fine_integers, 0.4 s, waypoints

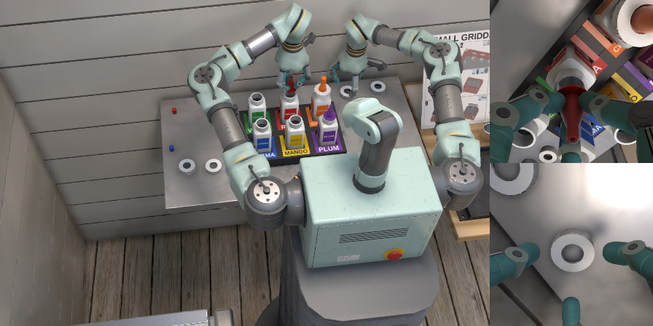R 636 -129 57, 5 0 -100, -51 86 -3, 62, tips 0 -39 147, 34 20 146, -34 19 147. L 533 81 192, 0 0 -100, -30 -95 0, 14, tips 0 16 146, 13 -7 146, -13 -8 146. Base. Camera -661 318 1497, 58 -5 -81, -11 -99 -2
63610,-12928,5694,-8182,29805,-226,6250,0,-3926,14652,3415,1951,14634,-3403,1934,14661,53299,8111,19202,31009,-4837,12,1435,0,1606,14631,1282,-731,14601,-1264,-752,14592,0,0,0

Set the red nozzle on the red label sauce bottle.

63638,-12847,4389,-8186,29802,-220,6252,0,-4011,14685,3454,2021,14642,-3399,1921,14668,53388,8168,18345,31002,-4838,11,43,0,-11,13791,-554,430,13400,694,269,13320,4,6,2
